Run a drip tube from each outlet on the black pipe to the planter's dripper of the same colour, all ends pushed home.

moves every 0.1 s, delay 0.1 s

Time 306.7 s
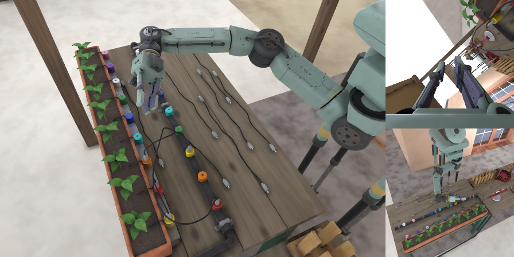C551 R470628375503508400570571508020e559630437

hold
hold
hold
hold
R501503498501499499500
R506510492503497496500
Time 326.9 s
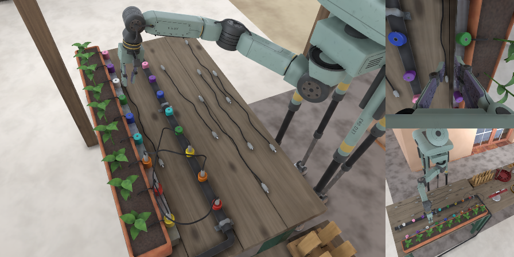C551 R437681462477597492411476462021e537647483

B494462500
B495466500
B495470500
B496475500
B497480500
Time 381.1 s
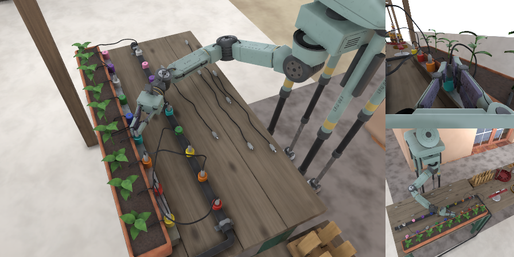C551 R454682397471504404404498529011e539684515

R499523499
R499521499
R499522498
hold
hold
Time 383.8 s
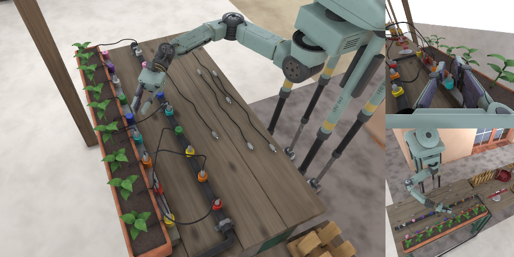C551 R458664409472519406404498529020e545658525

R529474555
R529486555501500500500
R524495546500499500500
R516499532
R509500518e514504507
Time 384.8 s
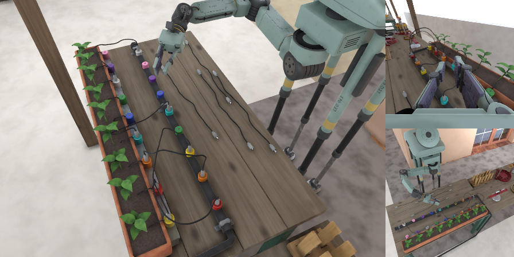C551 R474652439472527408404499529020e569648539

hold
R502504501503499501500
R508513505508497503500
R517526511516493506500e509497503
R525540520524489508500e512498504
R531551531532486509500e515494504
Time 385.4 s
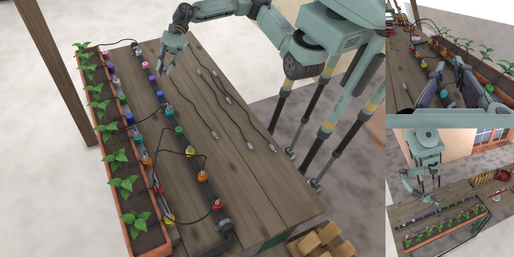C551 R477657441475536410403491524020e571647539

R534558545538484508500e518489504
R536560560542483506500e521487504
R535555574544483503500e520487503
R533546583545485501500e520486502
R531533583543487498500e518489502
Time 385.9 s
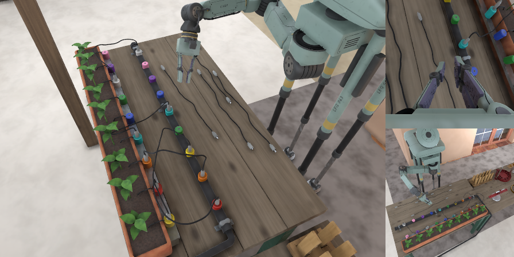C551 R492682462487578439404475489020e581644541

R528521577538490496500e516489501
R523510565531493496500e513490500
R516503547522495496500e509492500
R510500527514497497500e504496500
R504500510e499497499
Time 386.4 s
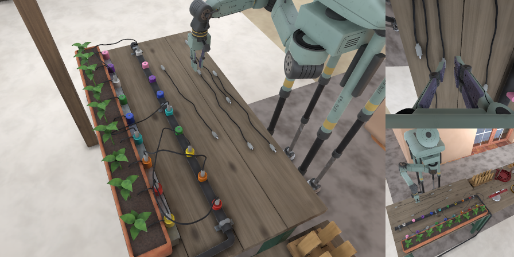C551 R507695502497600499408496460021e590640542

hold
hold
hold
R501502498
R502505496500501500500
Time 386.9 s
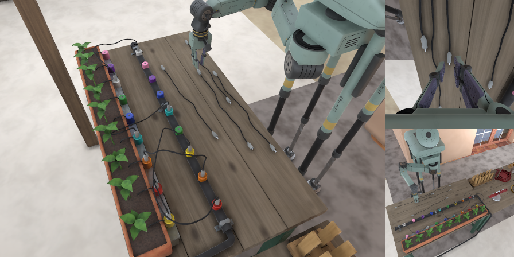C551 R508695504498600504409500459021e590639542

R504512493
R504517492500502500500
R504521493
R502520496
R501516498
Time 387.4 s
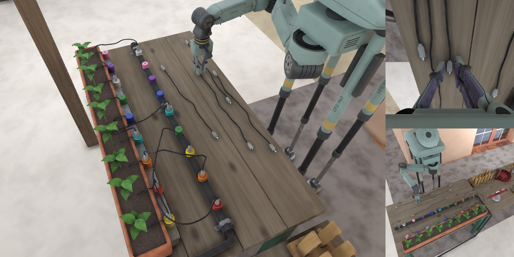C551 R510702501499600504408500461021e590641543

R500509500
R500505500
hold
R500501500
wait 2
R500501500500500500480
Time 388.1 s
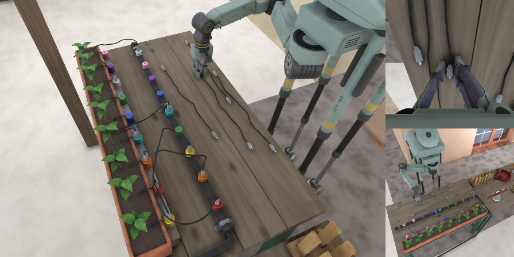C551 R510706501498600504408500461020e589644543

hold
hold
hold
hold
hold
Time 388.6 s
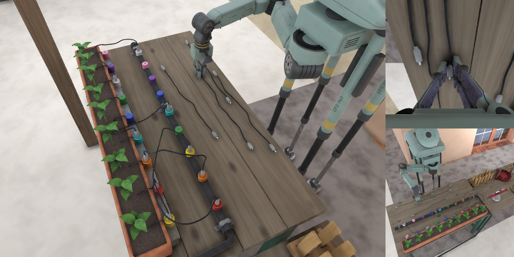C551 R510706501498600504408500461012e590644543

hold
hold
hold
hold
R500496499
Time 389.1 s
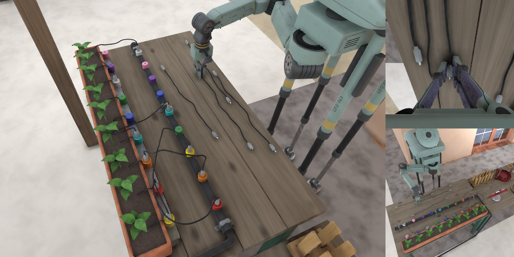C551 R510706501498600504408500461011e590644543

R500487499
R496472496500502500500
R491457492500504500500
R483450484492510502500
R476453478477519505500
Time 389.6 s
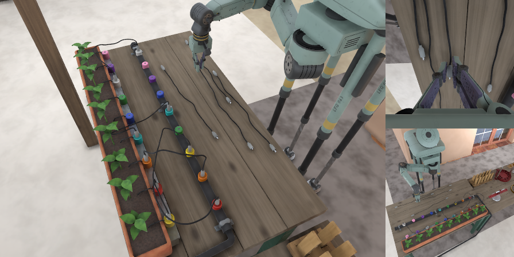C551 R507693498498600503406499465011e588638542

R473464476463523506500
R476476479457520506500
R481484483460516505500
R487491489471510504500
R493496494483505502500
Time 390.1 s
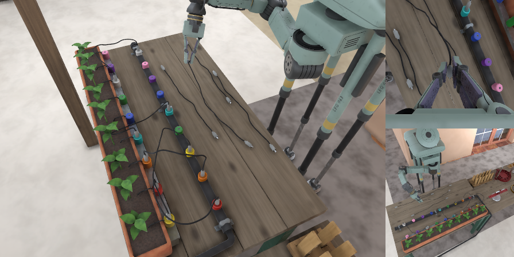C551 R496678488483584449402482504011e589652544

R497499497
hold
hold
hold
R500500500
R498501496498500500500e499500500
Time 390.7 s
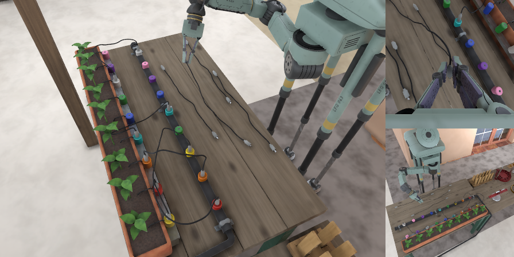C551 R495678487480578441402481508011e590659544

R492503485491499500500e495503500
R484505470481498499500e487510498
R474506458471499498500e480521496
R466505454462503498500e479532494
R460506460458509499500e484544492
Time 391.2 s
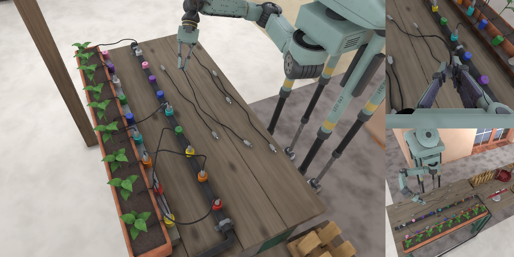C551 R489679476483562424402485510011e585662543

R457507468459513501500e489549490
R462510479467513502500e493545489
R471511488476511502500e496536490
R483509494487507501500
R492504498
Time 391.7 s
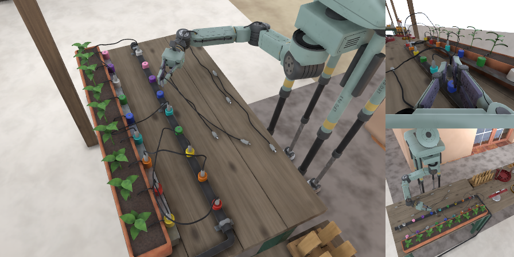C551 R470683461468508406405497532011e578683539

R498501500499501500500
hold
hold
hold
R500505500
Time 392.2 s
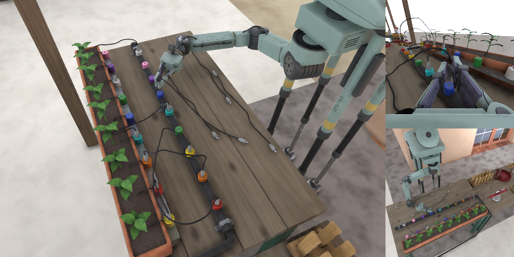C551 R468684461465504406406498535011e578686538

R500510499
R500512499
R500510500
R500509500
R500509500501500500500
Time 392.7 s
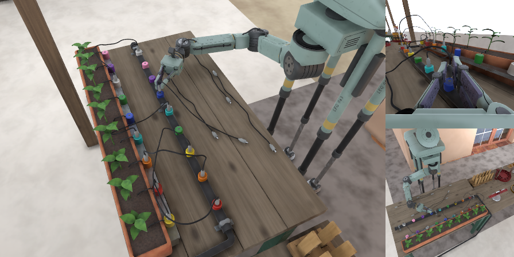C551 R468688461465504406406498535011e578688537

R500510499502500499500
R499513499503500499500
R499517499503500498500
R499520499504500498500
R499521498
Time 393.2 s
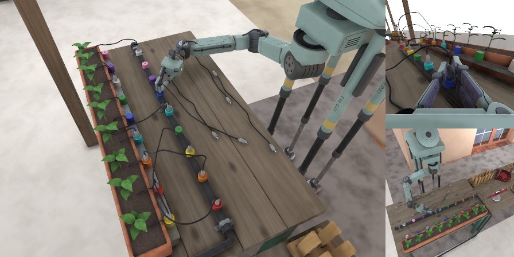C551 R468691461465504406406498535011e578689536

R499519498504500498500
hold
hold
R499512499503500497500
R500505500501500498500e500496502
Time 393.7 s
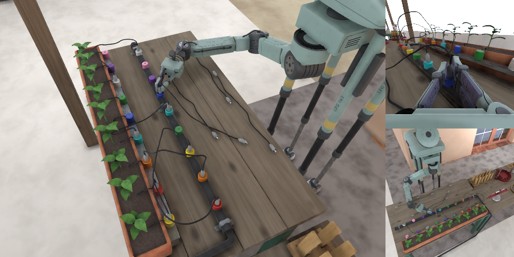C551 R468692461464504407407497535011e578690536

R500501500500499499500e500495502
R500498500
hold
hold
R500498500500500500510
